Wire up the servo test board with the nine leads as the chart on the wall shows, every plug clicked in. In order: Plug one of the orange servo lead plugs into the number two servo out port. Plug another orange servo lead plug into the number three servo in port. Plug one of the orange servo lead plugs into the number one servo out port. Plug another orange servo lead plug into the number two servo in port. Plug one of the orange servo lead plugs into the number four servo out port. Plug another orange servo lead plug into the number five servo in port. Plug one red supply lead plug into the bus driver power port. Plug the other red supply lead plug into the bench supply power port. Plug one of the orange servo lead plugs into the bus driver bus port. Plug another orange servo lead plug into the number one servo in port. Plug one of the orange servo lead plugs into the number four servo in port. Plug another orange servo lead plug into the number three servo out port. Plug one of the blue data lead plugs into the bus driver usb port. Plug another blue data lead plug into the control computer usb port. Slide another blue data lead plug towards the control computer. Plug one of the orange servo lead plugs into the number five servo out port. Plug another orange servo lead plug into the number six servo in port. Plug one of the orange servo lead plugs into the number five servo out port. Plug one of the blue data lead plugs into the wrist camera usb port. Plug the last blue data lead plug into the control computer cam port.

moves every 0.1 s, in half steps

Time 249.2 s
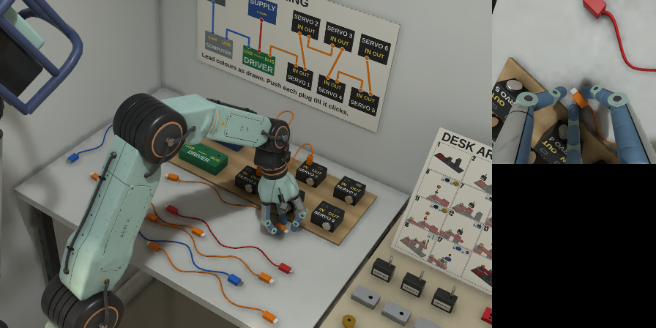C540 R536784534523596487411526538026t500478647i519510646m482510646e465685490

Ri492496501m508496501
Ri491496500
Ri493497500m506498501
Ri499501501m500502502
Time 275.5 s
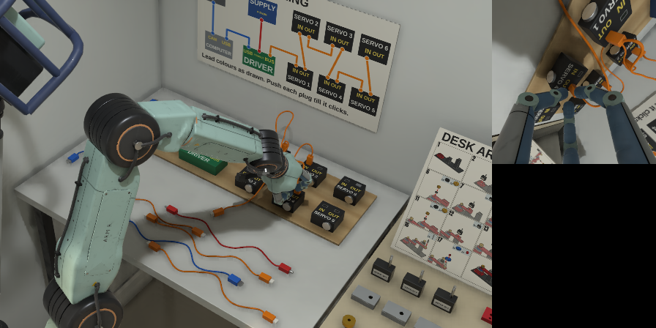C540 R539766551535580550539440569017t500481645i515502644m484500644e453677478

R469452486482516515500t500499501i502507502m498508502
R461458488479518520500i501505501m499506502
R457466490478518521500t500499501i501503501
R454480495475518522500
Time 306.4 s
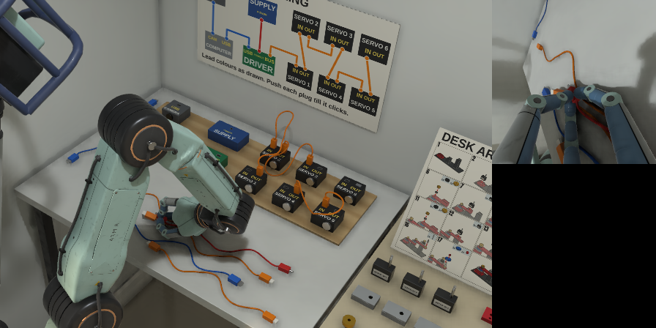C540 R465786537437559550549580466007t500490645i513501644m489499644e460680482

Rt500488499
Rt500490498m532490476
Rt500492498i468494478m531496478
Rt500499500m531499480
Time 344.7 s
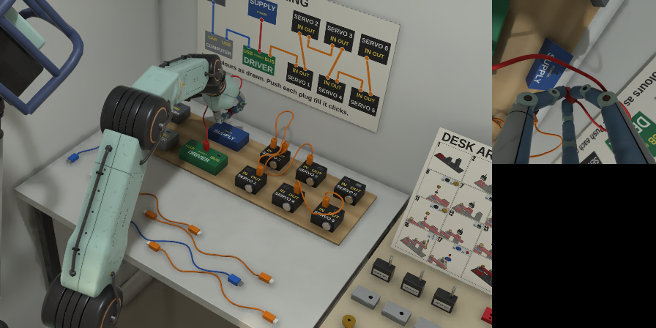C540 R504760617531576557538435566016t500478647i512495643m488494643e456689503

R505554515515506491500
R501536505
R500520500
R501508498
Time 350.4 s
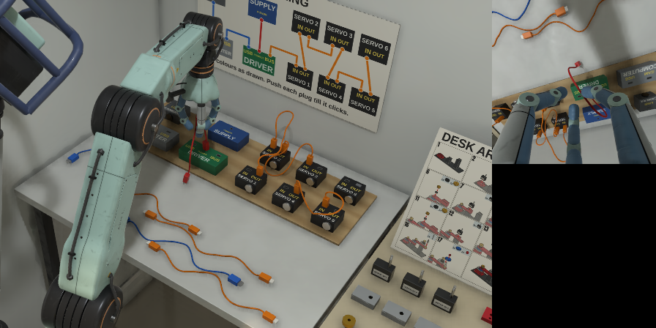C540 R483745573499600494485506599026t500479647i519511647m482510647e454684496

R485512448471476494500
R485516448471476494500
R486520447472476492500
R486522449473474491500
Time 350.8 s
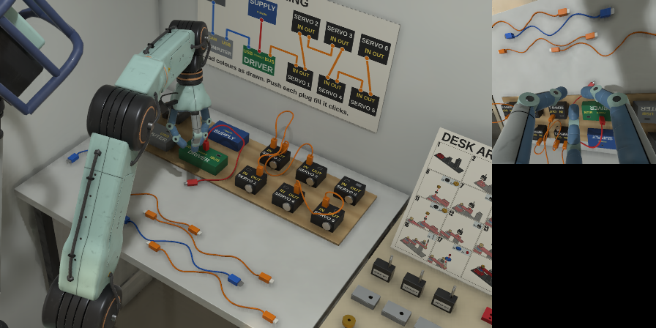C540 R480748561507596474468527591026t500479647i518510647m482510647e452683495

R486526449473474491500
R486530454474476489500
R488532455475476487500
R491536457476476485500
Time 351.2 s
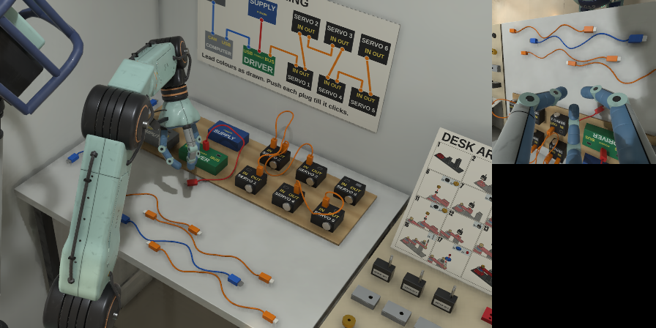C540 R477754550521589458455546577026t500479647i518510647m482510647e449681493

R491540457476476485500
R492542463477476484500
R493546465478476482500
R494550468478478482500
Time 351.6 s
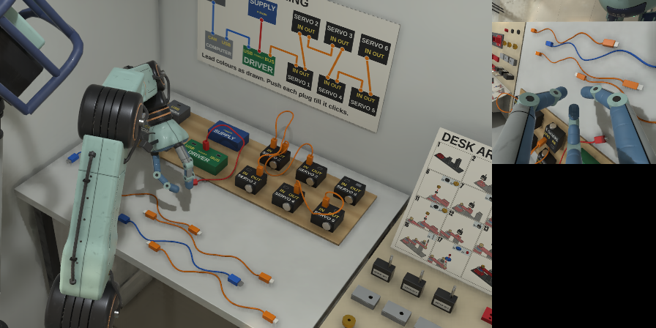C540 R476763541540577450450564558026t500479647i518510647m482510647e447681494

R496554472478476482500
R496554479481476481500
R499554483484478481500
R501546487491486488500
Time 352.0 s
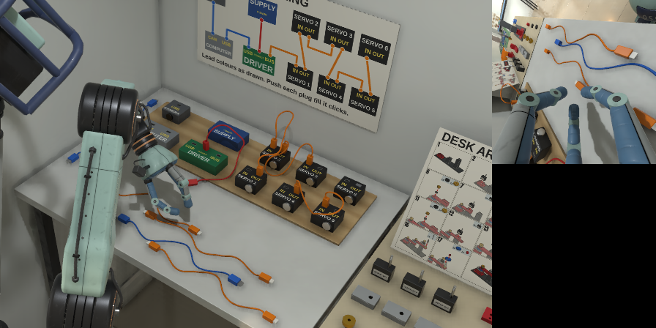C540 R476775536559562448452579539026t500479647i518510647m482510647e445684500

R502534492498494496500
R502518497
R500506500500500500500
hold
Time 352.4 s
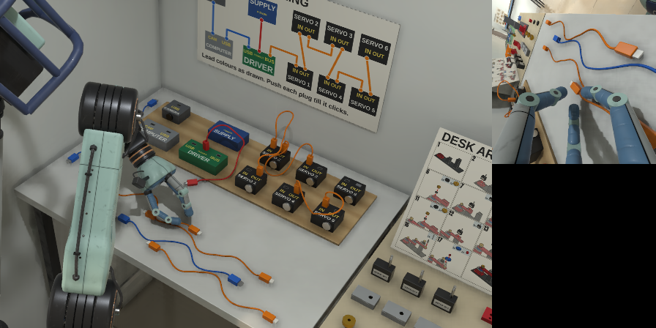C540 R477779535561560448453580536026t500479647i518510647m482510647e445686503

hold
R498486508502510504500t500499500i501501500m499501500
R495472516504520505500
R496472518506528506500
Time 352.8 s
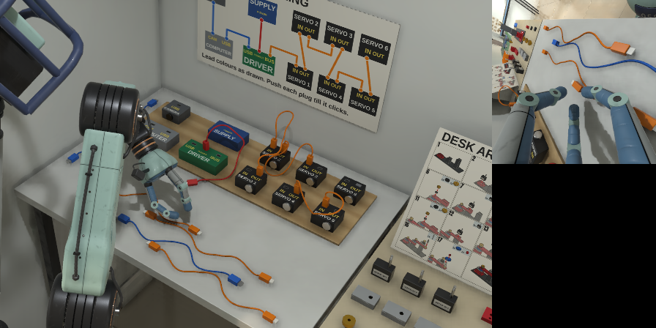C540 R476776537555562444454578543027t500479647i519511647m481511647e445686503

R498478518507534507500
R500480519509536508500
R502480520509536508500
R504482521510534506500
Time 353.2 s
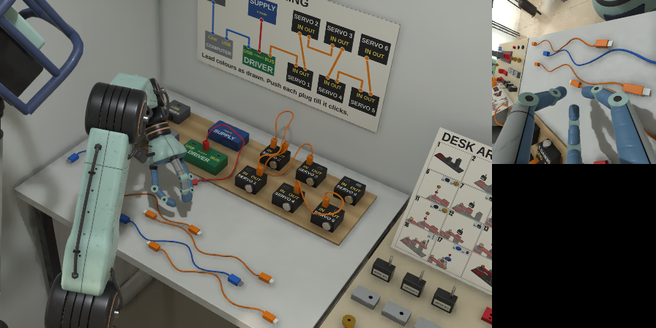C540 R475771541535569437464572559028t500478647i519511647m481511647e448687505

R505484522510534506500
R504484524510536506500
R506486525510536504500
R506488525511534502500
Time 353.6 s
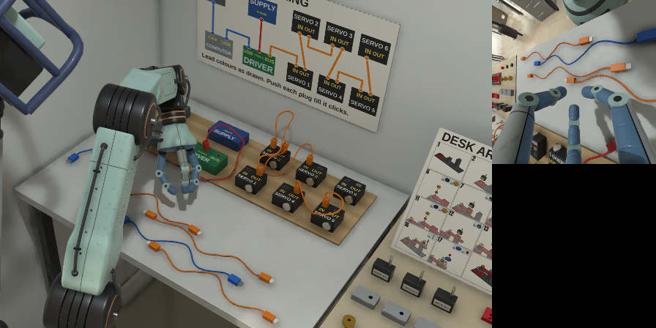C540 R476768546515575436479566572028t500478647i519511647m481511647e451690507

R507488523512534503500
R507490523512536503500
R507492523511536502500
R508492526512536500500
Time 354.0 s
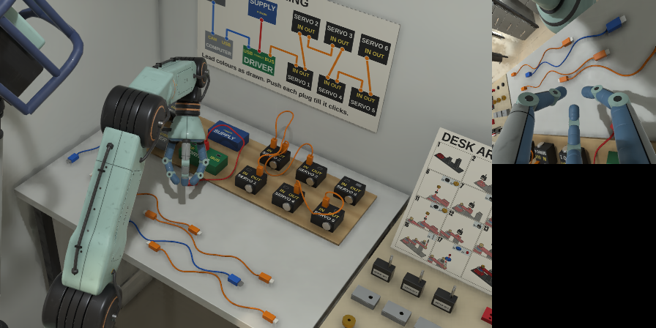C540 R477766552497581441499559581028t500478647i519511647m481511647e455692509

R509492524513534498500
R509494524513534498500
R509496524513536498500
R508496526511534497500
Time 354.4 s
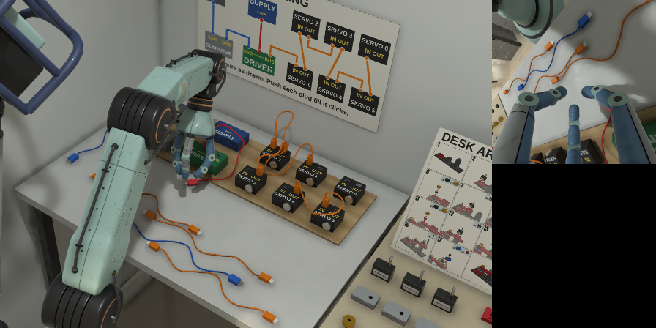C540 R478765557484586451521551583028t500478647i519511647m481511647e458693509

R506498525511534497500
R508500526511536497500
R509502524512536496500
R509504524511534493500
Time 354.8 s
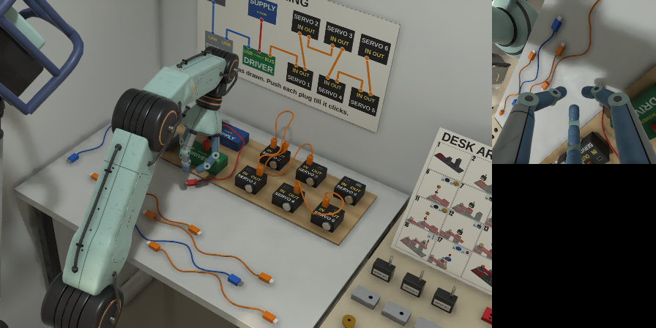C540 R480765563476590464544543578028t500478647i519511647m481511647e460694509

R507506523511534493500
R505510522510534495500
R506512520509536494500
R507516519510536492500
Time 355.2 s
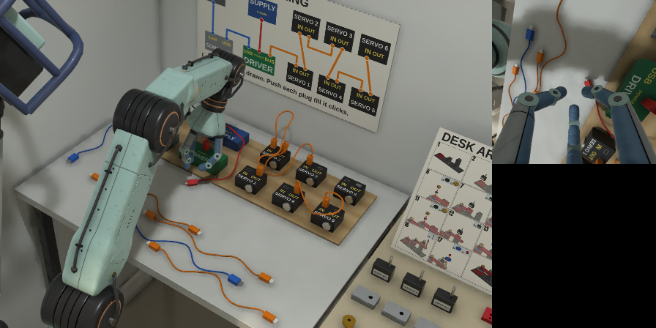C540 R481767569473593477566536566028t500478647i519511647m481511647e461693507

R505520515511534490500
R503522511509534489500
R502522508506532490500
R501526505504522493500
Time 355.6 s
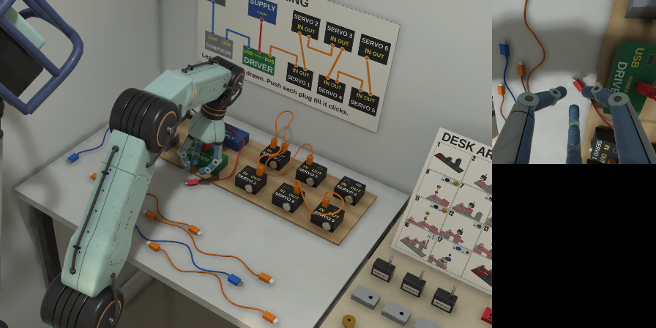C540 R482772571475596488582527550028t500478647i519511647m481511647e460690504

R499526502504510498500
R499518502
R499506502500500500500
R500500500
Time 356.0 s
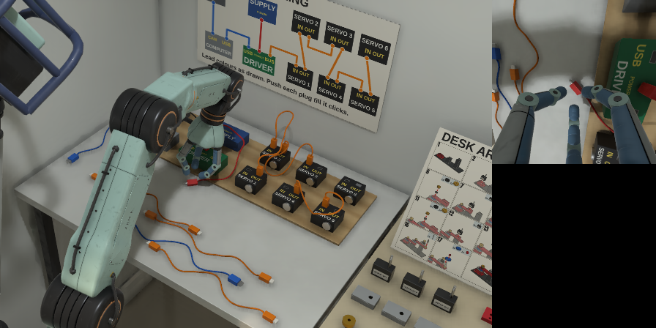C540 R481776572475596490583526548028t500478647i519511647m481511647e461690504

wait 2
R500500500
R498506499500498500500
R493518496500494500500
R488526493500492500500
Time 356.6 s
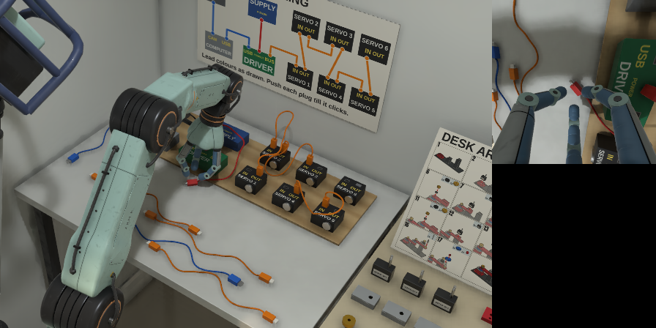C540 R481777571476596489582526550028t500478647i519511647m481511647e460691504

R488528493500492500500
R491524495500494500500
R496522500
R498518499
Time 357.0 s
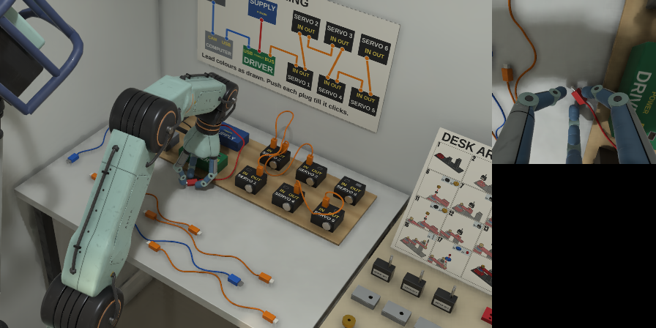C540 R479783570476596488580526554028t500478647i519511647m481511647e460691505

R500512500
R500506500
hold
hold
Ri492495500m508496501
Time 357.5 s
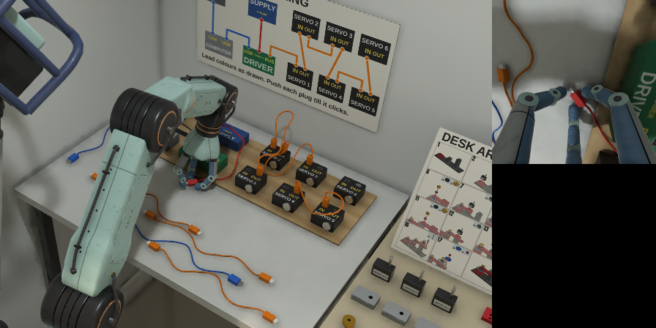C540 R479784570476596488580526554027t500478647i519511647m482510646e460691505

Rm509495500
Ri493495501
Ri492496500m505498499
Ri490496499
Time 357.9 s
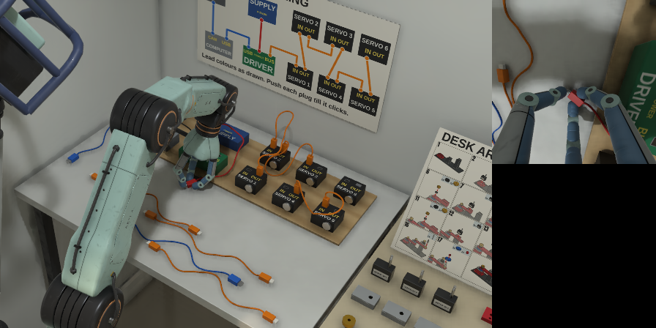C540 R479784570476596488580526554018t500478647i513505648m487506647e460691505

Ri491498498m506498498
Ri493500498m507498498
Rm508498498
Ri494502499
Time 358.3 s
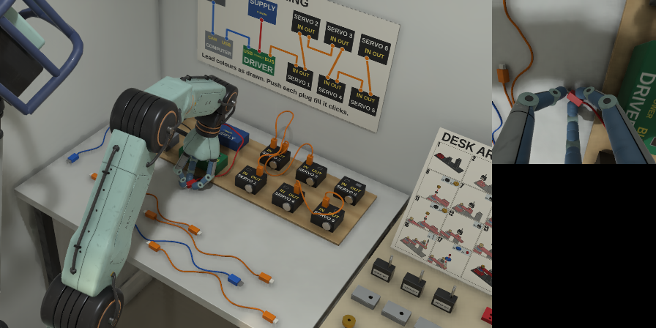C540 R479784570476596488580526554017t500478647i512504649m487505648e460691505

hold
hold
R484504483i493502498
R469504470
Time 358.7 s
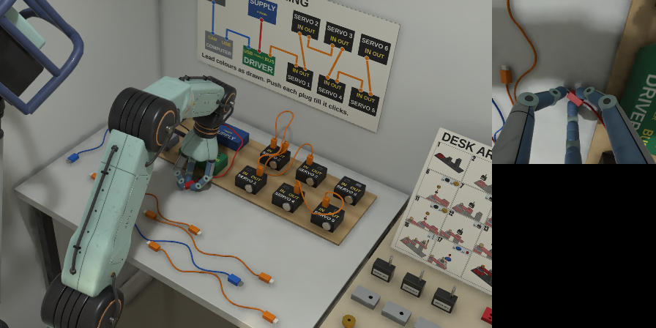C540 R477784568476596489580526554017t500478647i512505649m487505648e460690504

R465504462m508498497
R465504462
R464504464500498500500
R465504465
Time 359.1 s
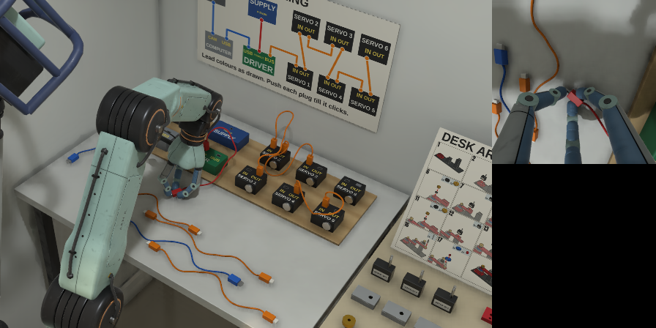C540 R470784561477597489580525554017t500478647i512505649m486504648e456685497

R477504476
hold
hold
R498504499497500501500
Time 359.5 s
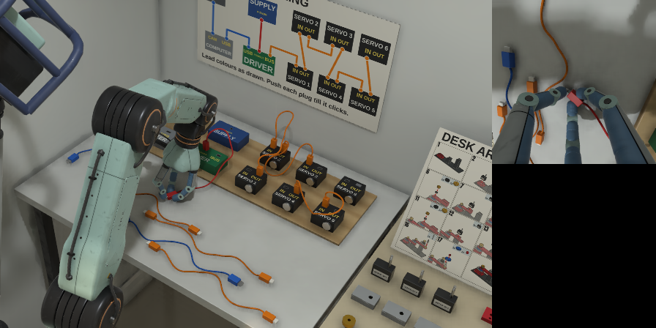C540 R468784559477597489580526554017t500478647i512506649m486504648e454683495

hold
hold
Ri495500499m506499498
Ri498500500m502500499
Rt500499500i501501500m499501500
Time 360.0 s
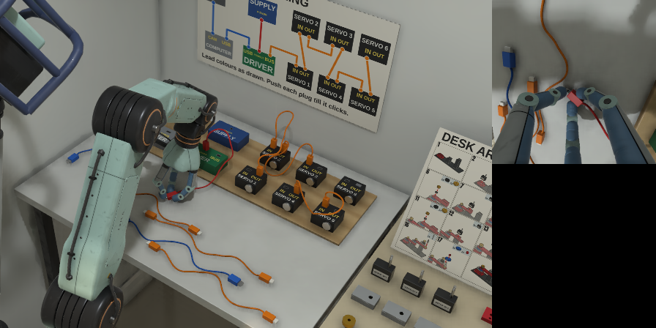C540 R468784559477597488580526554018t500478647i512506649m485504649e455684495

Rt500496500i503502500m497502500
Rt500495500i505503500m496503500
Rt500499500
Rt500504500
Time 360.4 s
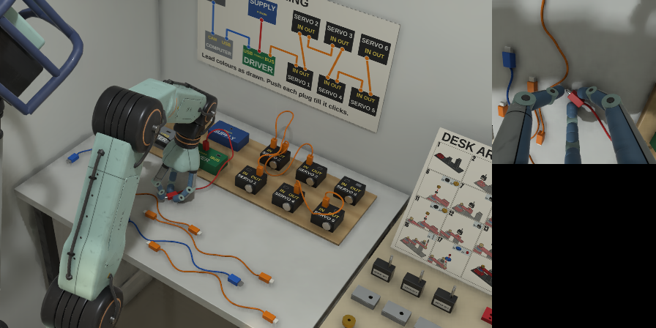C540 R468784559477596488580526554023t500475647i514507648m484505647e455684495

Ri504503501
Ri504503501m497503501
R500502500i504503501
Ri504503501m496503501
R500500500
R500498500i504503502
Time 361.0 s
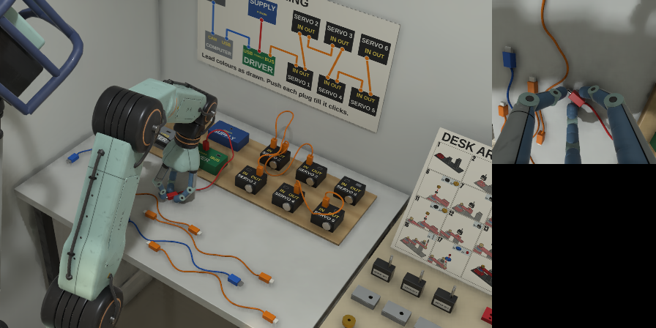C540 R468784559477596488580526554024t500479647i517509648m482507648e455684495

R500492500m497502501
R502486501499500502500m499501501
R508484502495506511500i503502499m498502500
R514486504491512523500i500501498m501502499
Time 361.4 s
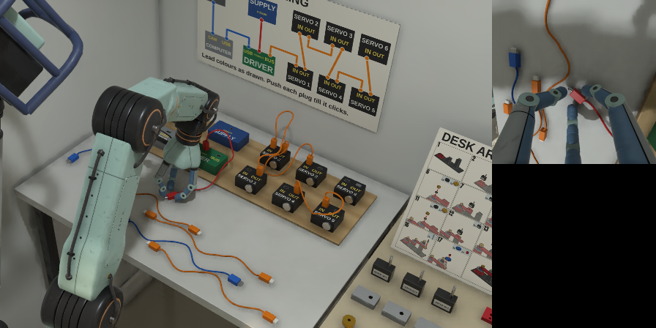C540 R468781559473595487580529553029t500479647i520511649m479509649e455684495

R517488506488514528500i499500498m502501499
R517488506488514528500i498499499m503501499
R517488506486516527500i498499499m502500499
R517488506486516527500
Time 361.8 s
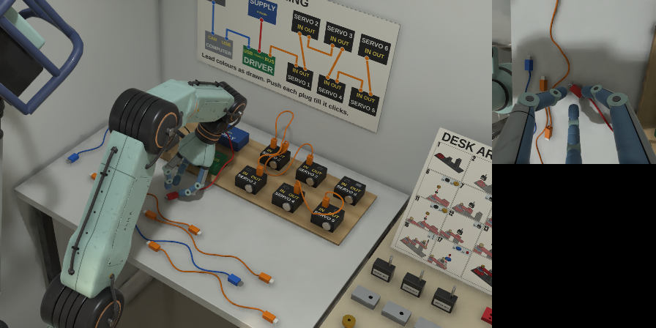C540 R471778560453587483577550540027t500479647i519511648m481510647e462690502

R517488506488516528500
R517488506488514528500
R518488504488514528500
R516490505489514526500
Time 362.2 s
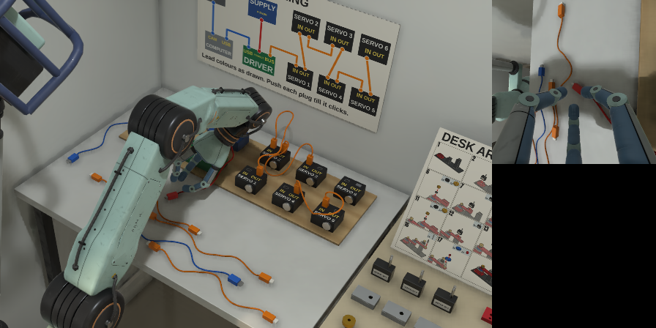C540 R475775561435573482569568527026t500479647i518510647m482510647e469697507

R516490505488516528500
R516490505487514525500
R511494502492508516500
hold
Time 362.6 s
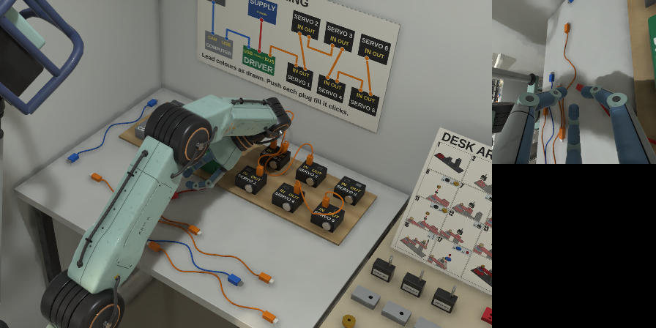C540 R477773562422560483558580515026t500479647i518510647m482510647e476703510

hold
hold
hold
R488518497500488500500
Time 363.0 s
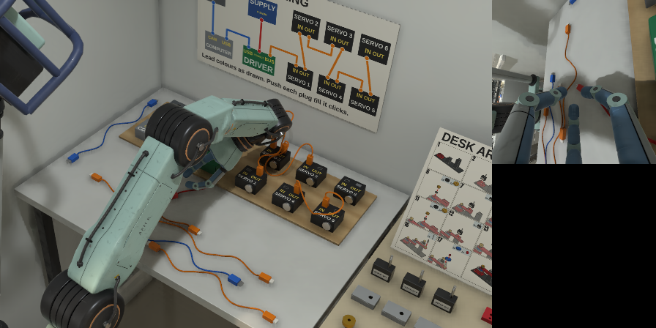C540 R477773562422560483558580516026t500479647i518510647m482510647e476703510

R474536496500476500500
R468542495500470500500
R471540494500472500500
R480534495500484500500
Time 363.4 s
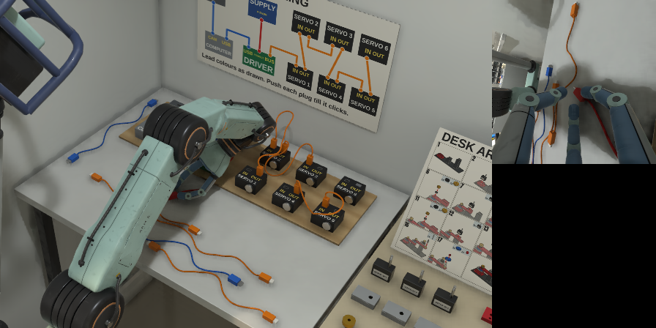C540 R471782560426559467553580527026t500479647i518510647m482510647e474707515

R490526496500494500500
R498514499
R500508500m500501500
hold
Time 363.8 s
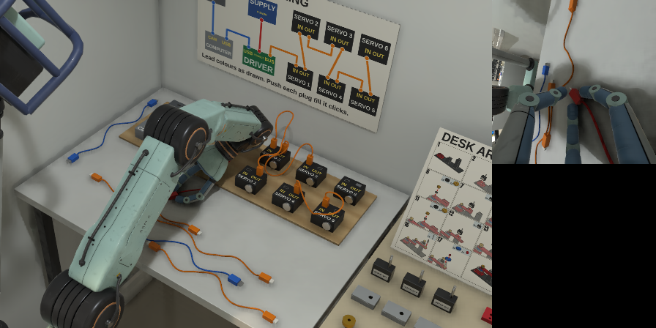C540 R470784560427559467553580527024t500479647i518508646m482507646e474708517

Rm500504501
R498504499i500503500m500505501
Ri499504500
Rt500506500i495501501m504502501
Ri496500501m504501501
R498506499t500506500i496500501m504501501
R498506499t500506500i495499500m505500501
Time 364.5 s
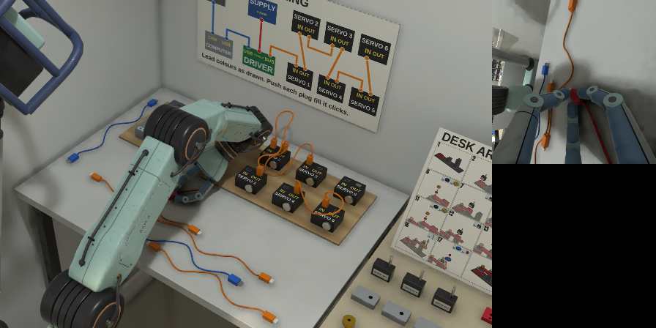C540 R470785560427559467553580527015t500485647i515506647m486505646e474708517

R500508500t500506500i495500500m505500501
R500510500t500506499i499502500m500503500
R498510499t500506500
R498512499t500505497i491500497m509500497
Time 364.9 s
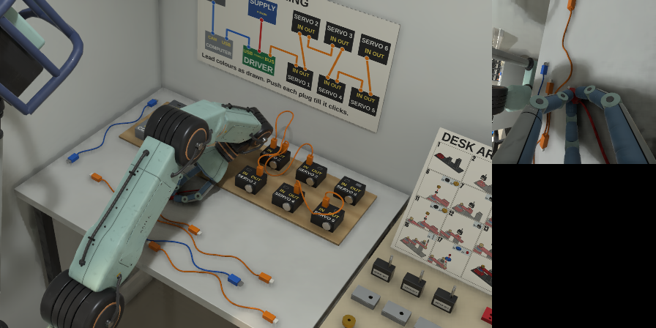C540 R470785560427559467553580527009t500490647i514503646m487502646e474708517

R498514499t500515490i478493488m522493488
R498516499t500525482i468487477m532487477
R498516499t500528480i465487473m534487473
R500516500t500527481i466487473m534487473
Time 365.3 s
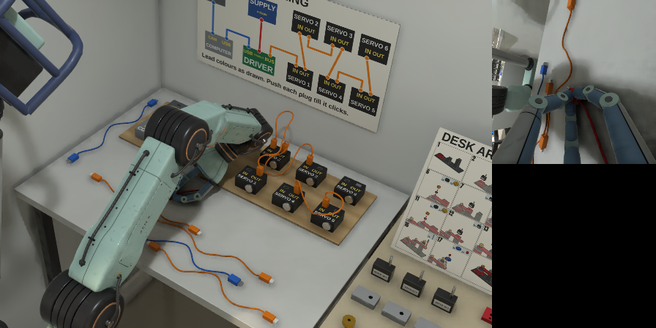C540 R470786560426559467552581527006t500491646i512501645m489500645e474709517

Rt500527482
hold
hold
Rt500495499
Rt500489499
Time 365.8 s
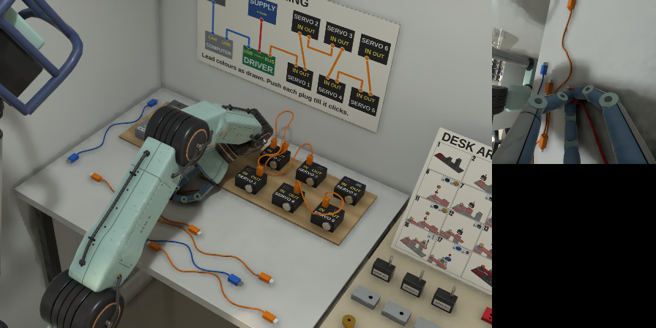C540 R470786560426559467552581527007t500489646i512499645m489498644e475709517

Rt500491497
Rt500493498i466494476m533494476
Rt500500499m533498477
Rt500507501i467497477
